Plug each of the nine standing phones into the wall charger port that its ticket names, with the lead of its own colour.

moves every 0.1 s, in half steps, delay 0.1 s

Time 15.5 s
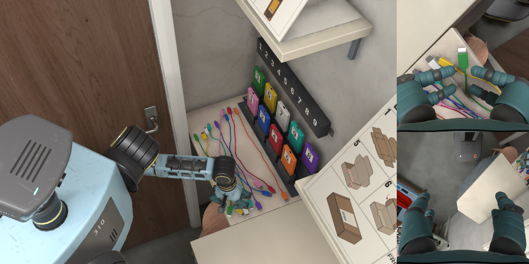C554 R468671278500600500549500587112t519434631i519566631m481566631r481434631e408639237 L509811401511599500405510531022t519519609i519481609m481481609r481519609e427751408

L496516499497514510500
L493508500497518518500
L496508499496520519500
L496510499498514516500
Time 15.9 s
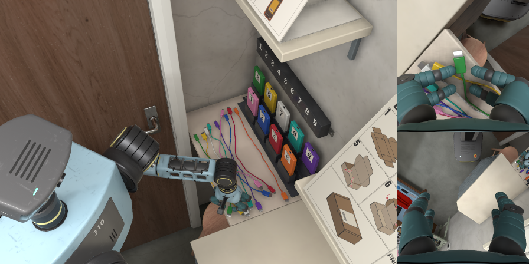C554 R468671278500600500549500587112t519434631i519566631m481566631r481434631e408639237 L508813401506600499407506536021t519519609i519482609m481481609r481519609e429751409

L497512500
L496510499500504503500
Lr500501501
Lt500496501i500505501m500504501r500496501
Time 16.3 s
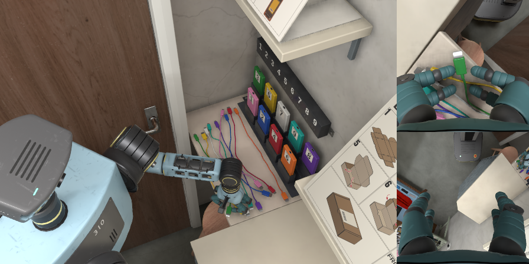C554 R468671278500600500549500587112t519434631i519566631m481566631r481434631e408639237 L508814401500600499409500542021t519519608i519481609m481481608r481518608e433751411

hold
Lt500496501m500504501r500496501
Lt500496500i500504500m500504501r500496501
Lt500495497i500507495m500507496r500494496
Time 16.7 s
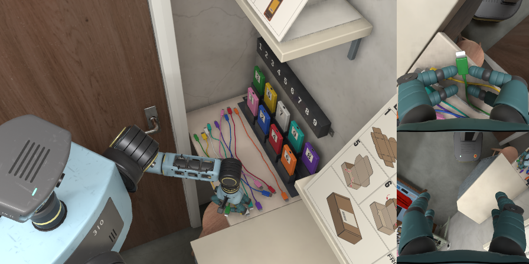C554 R467671278500600500549500587112t519434631i519566631m481566631r481434631e408639237 L508814401500600498409500542014t519515609i519485609m481485608r481515608e432751411

Lt500490493i500515489m500513490r500487490
Lt500488491i500518485m500515487r500484487
L499502502t500490494i500516489m500510493r500489493
L499500502t500491495i500515491m500506497r500493496
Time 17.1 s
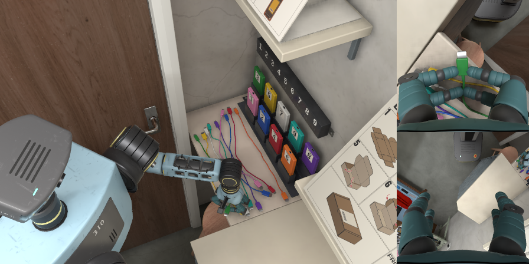C554 R468671278500600500549500587112t519434631i519566631m481566631r481434631e408639237 L508815401499600498409500542009t519513607i519487607m481494603r481506603e432751411

L499496502t500492496i500514492m500505498r500495497
L499490502i500513493m500504498r500495497
L499482502t500493496i500512493m500503498r500496498
L498472499t500493497i500511494m500503499r500497499
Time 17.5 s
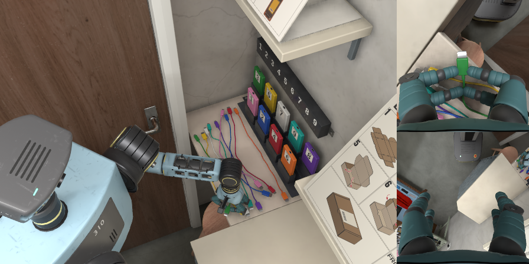C554 R468671278500600500549500587112t519434631i519566631m481566631r481434631e408639237 L508814401499600498409500542010t519513608i519487608m481494604r481506605e432751411

L498464499t500494497i500510494m500502499r500498499
L498462499t500494497i500509495m500501500r500499499
L497466500t500495497i500509495m500501500r500499499
L497474500t500492495i500513491m500505497r500495496
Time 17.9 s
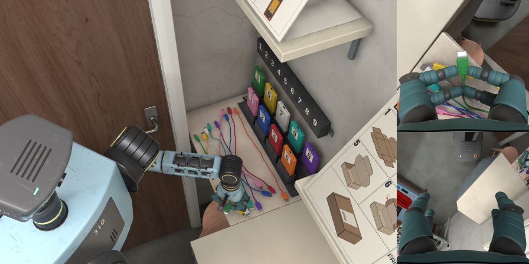C554 R468671278500600500549500587112t519434631i519566631m481566631r481434631e408639237 L508810401500600498409501542010t519513609i519486609m481493605r481507606e432751412

L497482500t500488491i500519485m500511491r500489491
Lt500486490i500521482m500512489r500487489
Lt500486489m500512489
Li500521482
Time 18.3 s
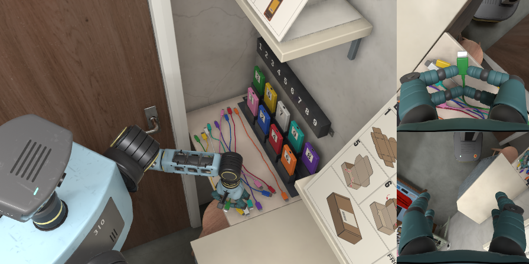C554 R468671278500600500549500587112t519434631i519566631m481566631r481434631e408639237 L508806401500600498409500542009t519512608i519487609m481495605r481506605e432750413

Lr500488489
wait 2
L494480501500492500500
L488458506500480500500
L480428520500462497500
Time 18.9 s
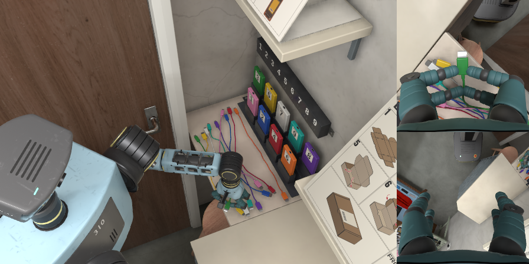C554 R468671278500600500549500587112t519434631i519566631m481566631r481434631e408639237 L508805401500600498409500541009t519512608i519487609m481495605r481506605e432750413

L474408540499446494500
L471398568500428490500
L470396594500414486500e460488494
L474400612500406483500e461474514
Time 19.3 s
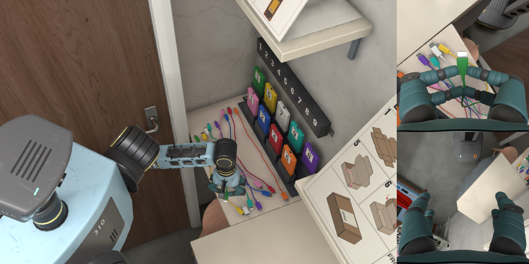C554 R468671278500600500549500587112t519434631i519566631m481566631r481434631e408639237 L505793406503600498401503517009t519512608i519487609m481495605r481506605e428750410

L480406624498402479500e465464532
L489410632496398478500e476468534
L497412635494398474500e491474533
L503414637491396474500e500474537
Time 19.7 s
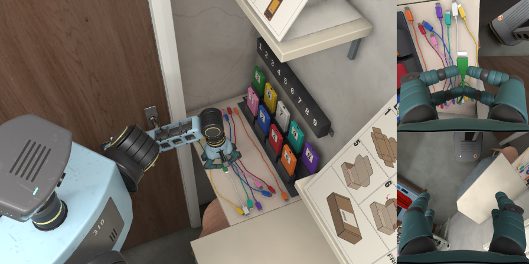C554 R468671278500600500549500587112t519434631i519566631m481566631r481434631e408639237 L502777425514599501408513464009t519512608i519487609m481495605r481506605e422746413

L508414636490396473500e515480538
L514414631485396472500e522476545
L518414626484396471500e533480543
L522414617484400471500e534474549
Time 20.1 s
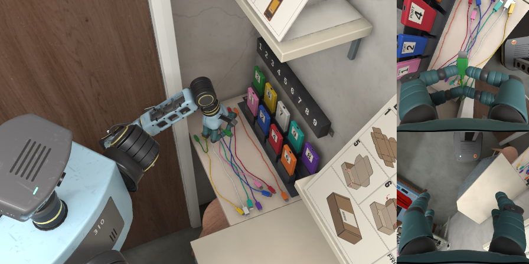C554 R468671278500600500549500587112t519434631i519566631m481566631r481434631e408639237 L504762449527596507451520415009t519511607i519486611m481495605r481506605e425741421

L525414606484406471500e537472548
L526414595484412471500e543476543
L525416579485420472500e546480535
L519418560486432475500e532474535
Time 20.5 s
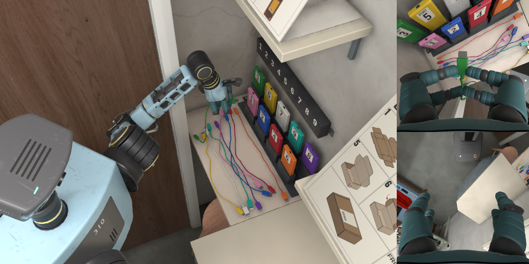C554 R468671278500600500549500587112t519434631i519566631m481566631r481434631e408639237 L508750465535593513496515401009t519511607i519486611m481495605r481506605e430738427

L515422540491446479500e521470532
L508432523493466485500e515472528
L503446510
L500466503
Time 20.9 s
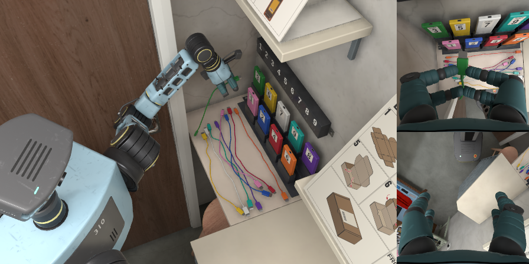C554 R468671278500600500549500587112t519434631i519566631m481566631r481434631e408639237 L511738473541589519530507405009t519511607i519486611m481495605r481506605e435734432

hold
L498492499
hold
hold
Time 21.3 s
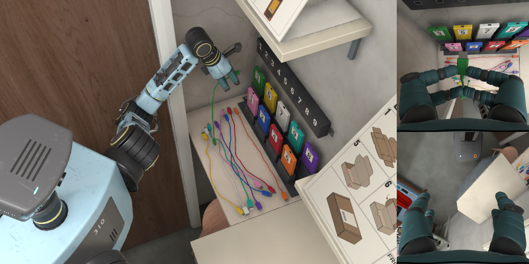C554 R468671278500600500549500587112t519434631i519566631m481566631r481434631e408639237 L511734474541589519532506405009t519511607i519486611m481495605r481506605e436732434

hold
hold
hold
hold
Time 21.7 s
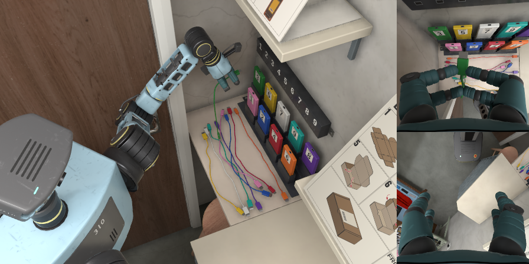C554 R468671278500600500549500587112t519434631i519566631m481566631r481434631e408639237 L511734473541589519532506405009t519511607i519486610m481495605r481506605e436732434

L497498498
hold
hold
hold
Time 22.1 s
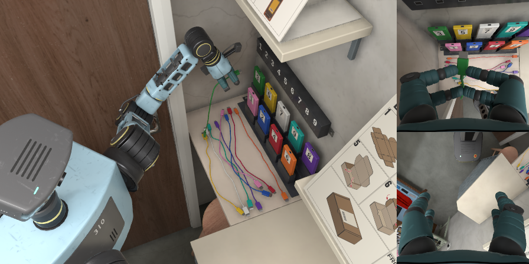C554 R468671278500600500549501587112t519434631i519566631m481566631r481434631e408639237 L511734473541589519532506405009t519511607i519486610m481495605r481506605e436732434

hold
hold
hold
hold
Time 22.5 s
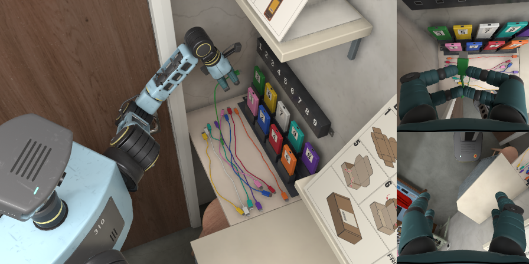C554 R468671278500600500549500587112t519434631i519566631m481566631r481434631e408639237 L511734473541589519532506405009t519511607i519486610m481495605r481506605e436732434

hold
hold
hold
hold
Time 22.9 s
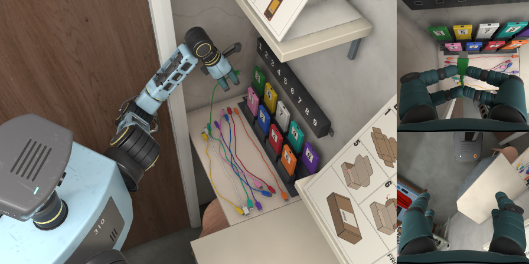C554 R468671278500600500549500587112t519434631i519566631m481566631r481434631e408639237 L511734473541589519532506405009t519511607i519486610m481495605r481506605e436732434

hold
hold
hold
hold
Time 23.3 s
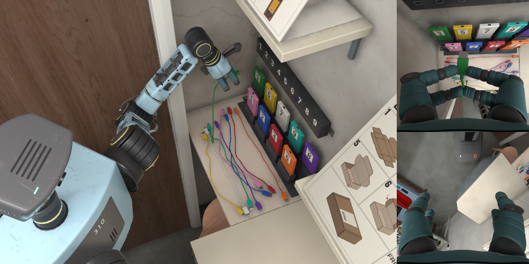C554 R468671278500600500549500587112t519434631i519566631m481566631r481434631e408639237 L511734473541589519532506405009t519511607i519486610m481495605r481506605e436732434

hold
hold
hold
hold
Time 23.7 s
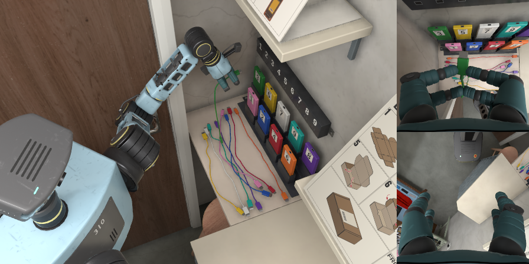C554 R468671278500600500549500587112t519434631i519566631m481566631r481434631e408639237 L511734473541589519532506405009t519511607i519486610m481495605r481506605e436732434

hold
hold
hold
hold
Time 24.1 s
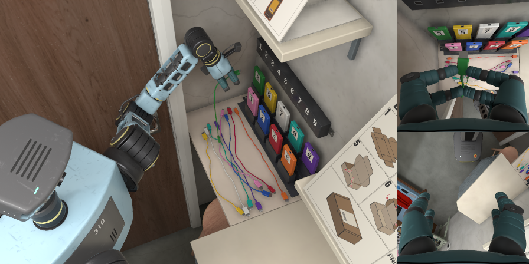C554 R468671278500600500549500587112t519434631i519566631m481566631r481434631e408639237 L511734473541589519532506405009t519511607i519486610m481495605r481506605e436732434

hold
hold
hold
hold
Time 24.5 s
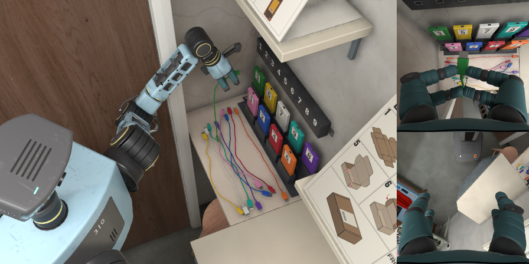C554 R468671278500600500549500587112t519434631i519566631m481566631r481434631e408639237 L511734473541589519532506405009t519511607i519486610m481495605r481505605e436732434

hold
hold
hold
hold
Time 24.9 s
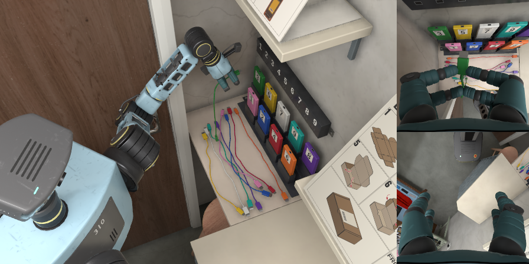C554 R468671278500600500549500587112t519434631i519566631m481566631r481434631e408639237 L511734473541589519532506405009t519511607i519486610m481495605r481505605e436732434

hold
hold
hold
L508512503
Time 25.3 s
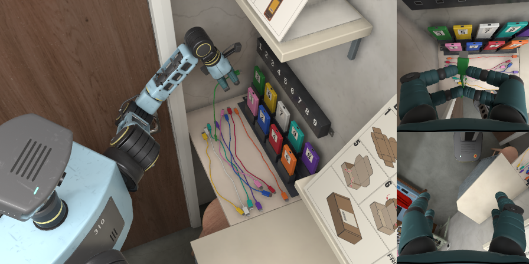C554 R468671278500600500549500587112t519434631i519566631m481566631r481434631e408639237 L511734473541589519532506405009t519511607i519486610m481495605r481505605e436732434

L521522508500500503500
L544524517497500510500
L563518523493500520500
L575514526488500531500
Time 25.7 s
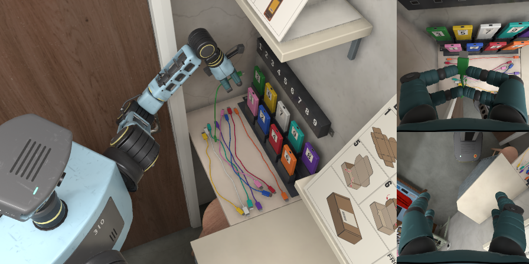C554 R468671278500600500549500587112t519434631i519566631m481566631r481434631e408639237 L514736475540590519532506405009t519511607i519486610m481495605r481505605e438732435

L575514526485500538500
L563512523485500541500
L547508517489498536500
L527504510493498524500
